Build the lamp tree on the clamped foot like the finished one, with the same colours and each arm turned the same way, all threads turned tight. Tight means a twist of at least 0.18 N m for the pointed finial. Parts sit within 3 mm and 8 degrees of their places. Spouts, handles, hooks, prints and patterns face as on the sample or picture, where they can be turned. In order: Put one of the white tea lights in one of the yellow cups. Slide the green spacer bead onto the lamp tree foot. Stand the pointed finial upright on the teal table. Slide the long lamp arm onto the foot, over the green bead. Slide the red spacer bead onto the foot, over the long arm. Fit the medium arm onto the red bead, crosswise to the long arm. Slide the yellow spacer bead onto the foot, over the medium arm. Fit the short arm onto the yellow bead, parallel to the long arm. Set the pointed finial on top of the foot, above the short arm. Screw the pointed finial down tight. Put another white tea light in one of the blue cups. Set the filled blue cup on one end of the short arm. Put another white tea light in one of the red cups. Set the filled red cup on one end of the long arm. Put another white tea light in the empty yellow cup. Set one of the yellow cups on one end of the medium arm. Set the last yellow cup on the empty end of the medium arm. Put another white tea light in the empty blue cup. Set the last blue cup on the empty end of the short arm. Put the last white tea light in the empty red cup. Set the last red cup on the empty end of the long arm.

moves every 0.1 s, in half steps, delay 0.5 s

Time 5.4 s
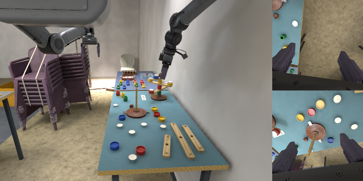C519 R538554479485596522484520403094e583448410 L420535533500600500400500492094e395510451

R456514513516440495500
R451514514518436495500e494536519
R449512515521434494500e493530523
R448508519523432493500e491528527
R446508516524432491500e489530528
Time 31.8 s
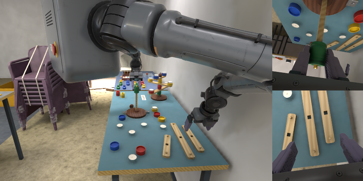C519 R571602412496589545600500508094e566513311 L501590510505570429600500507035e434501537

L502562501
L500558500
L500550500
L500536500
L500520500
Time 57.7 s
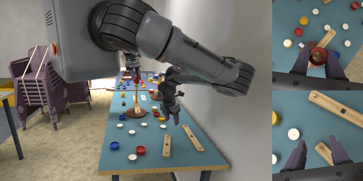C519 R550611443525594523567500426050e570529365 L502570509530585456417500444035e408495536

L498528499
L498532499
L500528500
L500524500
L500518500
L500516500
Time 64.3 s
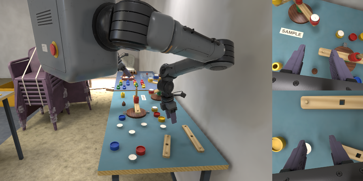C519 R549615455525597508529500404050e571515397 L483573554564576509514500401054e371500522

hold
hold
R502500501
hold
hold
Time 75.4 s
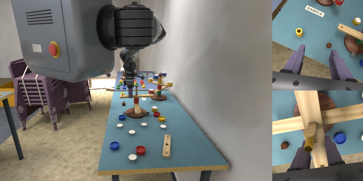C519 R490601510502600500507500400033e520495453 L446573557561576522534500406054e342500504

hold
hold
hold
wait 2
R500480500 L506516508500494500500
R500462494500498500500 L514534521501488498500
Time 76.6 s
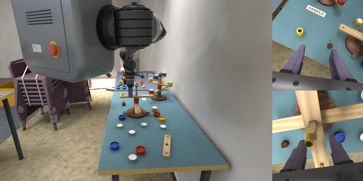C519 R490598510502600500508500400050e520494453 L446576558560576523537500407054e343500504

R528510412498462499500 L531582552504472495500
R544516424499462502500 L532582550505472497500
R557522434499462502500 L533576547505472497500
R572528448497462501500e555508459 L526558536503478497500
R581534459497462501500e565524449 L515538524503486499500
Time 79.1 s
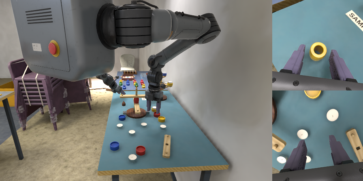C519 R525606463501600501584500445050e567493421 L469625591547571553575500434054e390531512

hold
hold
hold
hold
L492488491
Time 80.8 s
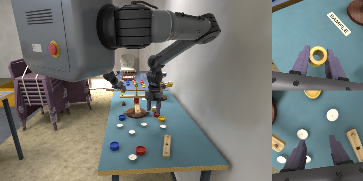C519 R525607462501600501584500445050e567493420 L474608571546570554576500435035e377523514

L539440424
L539440424
L540438422500500500500
L539440424e569492508
L540442422
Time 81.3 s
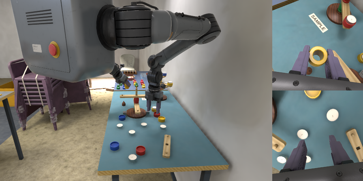C519 R525606462501600501584500445050e567493420 L484590549546571554576500435035e376519515

L540446421
L539458424e603466500
L531490445e580456501
L516516471e545472498
L504518487e517490499
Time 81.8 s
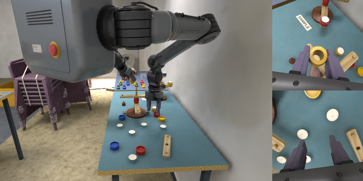C519 R525606462501600501584500445050e567493420 L495573527547570554575500434035e388517518

Le504496499
hold
hold
L500516500e500496500
L500530500e499502497
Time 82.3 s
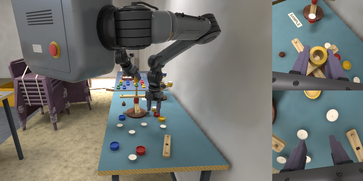C519 R525606463501600501584500445050e567493420 L502569513546571554576500435035e409511518

L500534500e494512498
L498532499
L498526499
L500520500
L500518500
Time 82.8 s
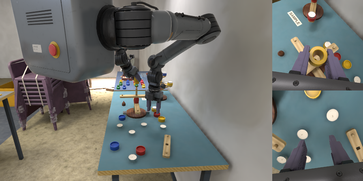C519 R525606463501600501583500445050e567493420 L502571512546571554576500435035e410510518

L500518500
L500524500
L500532500
L500542500
L500546500
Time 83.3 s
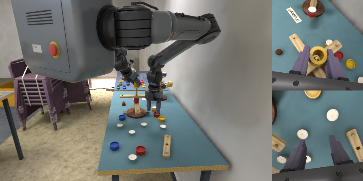C519 R525606462501600501584500445050e567493420 L502579513546571554576500435035e408513517

L500534500
L500518500
L500510500
L500508500
L500506500
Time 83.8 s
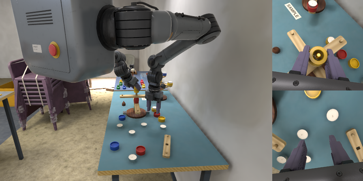C519 R525606462501600501583500445050e567493420 L502588513546571554576500435035e407516517

hold
hold
L500500500500500500519
hold
hold
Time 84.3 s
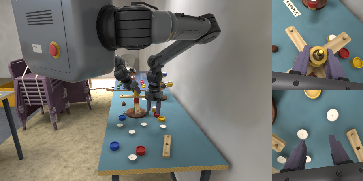C519 R525606462501600501584500445050e567493420 L502593513546571553576500435035e407517516

hold
hold
hold
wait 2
R504506482500496500500 L491486489
R509514459500492500500e520516471 L481474479
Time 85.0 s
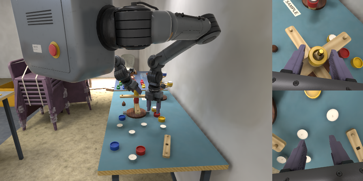C519 R525606462501600501584500445050e567493420 L502593513546571553576500435054e407517516

R516522432500488500500e535530444 L469466473499502502500
R520530412500484500500e537530432 L457462471497506503500
R521534404500482500500e537536419 L435464475493514508500
R521534402500480500500e538542403 L412470486487522513500
R520534399497480501500e529546396 L410486505486528517500
R519532401498480499500e523542390 L424502520486530518500
R523532402500482500500e515530389 L443518538486530518500
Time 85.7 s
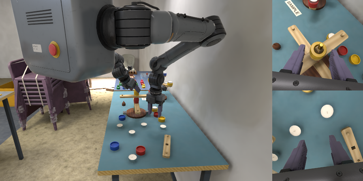C519 R528609454501600501586500450050e572496414 L498588509547571553575500434054e405518517

R523532409500484500500e510520392 L457530555488530519500
R516524430500486500500e502514415 L465540569489530520500
R511514453500490500500 L473546577489528520500
R507508477 L477552583491528520500
L481554584491530520500
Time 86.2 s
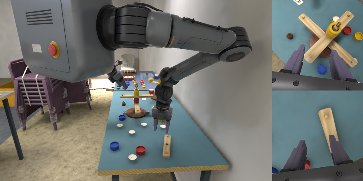C519 R533618427501600500594500467050e580507387 L477582507546581535560501420054e379510518

L481556584493528521500
L482552580496526520500
L486540563498522514500
L491524541499514510500
L493512521500506506500
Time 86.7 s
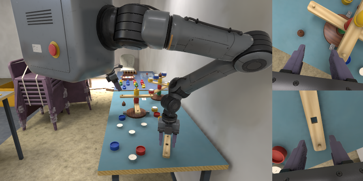C519 R538624410500600500597500477050e581510367 L468593526537592514535500406054e371508517

hold
hold
L500500500
R500502500
R499516502
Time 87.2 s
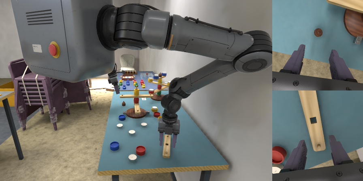C519 R538624410501600500597500477050e581510367 L464606545524597502513499401054e384509519

R499534504
R499540504500498500500
R499536502500498500467
R501524498
R500512500
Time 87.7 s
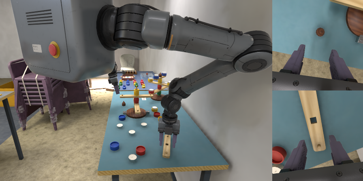C519 R538625410501600500597500477050e581510367 L464606546524597503512500401054e384509519

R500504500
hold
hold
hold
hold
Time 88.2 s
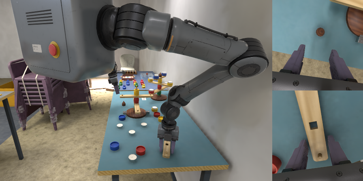C519 R538633410500600500598499478038e580515371 L464606546523597503512500401054e384509519

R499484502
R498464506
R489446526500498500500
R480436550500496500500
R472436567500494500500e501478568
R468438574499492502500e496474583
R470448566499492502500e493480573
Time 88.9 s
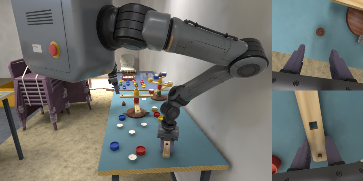C519 R537632410500600500598500478033e580515371 L464606546523597503513500401054e384509519

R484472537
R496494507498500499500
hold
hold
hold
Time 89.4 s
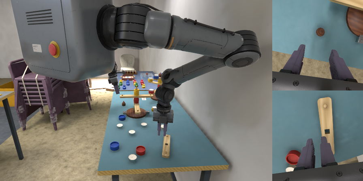C519 R532616424500600500598500482017e581509383 L464606546523597503513500401054e384509519

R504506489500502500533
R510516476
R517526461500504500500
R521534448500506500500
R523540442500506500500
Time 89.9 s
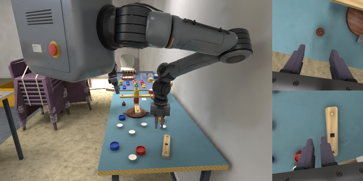C519 R530612429500600500599500484017e580507388 L464606546523597503512500401054e384509519

R522538444502506501500
R518528457
R511518472500502500500
R506508489
R501502498
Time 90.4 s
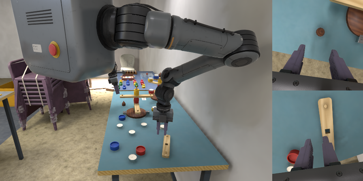C519 R533618421500600499598500481031e581509379 L464606546524597503512500401054e384509519

hold
hold
R500516500
R500534500
R500540500
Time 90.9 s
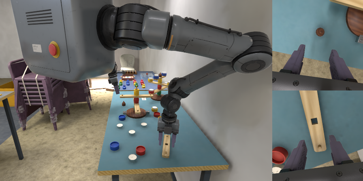C519 R537624411500600500597500477050e581511368 L464606546524597503513500401054e384509519

R500536500501500498467
R500524500
R500512500
hold
hold
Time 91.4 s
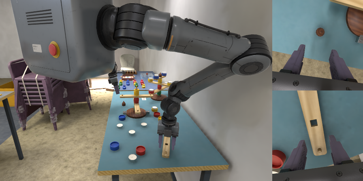C519 R537629410500600500597500478050e581513369 L464606546523597503513500401054e384509519

hold
hold
hold
R500482500e503488499
R498464506e504480499
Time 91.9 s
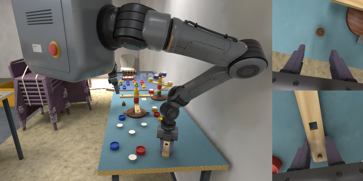C519 R537634410501600500597499477033e580516371 L464606546523597503512500401054e384509519

R489446526500498500500e505478516
R478436550499496502500e504480541
R471434569500494500500e501478568
R470438574500492500500
R467440576498492499500
R467442577498492499500
R467442577500492500500
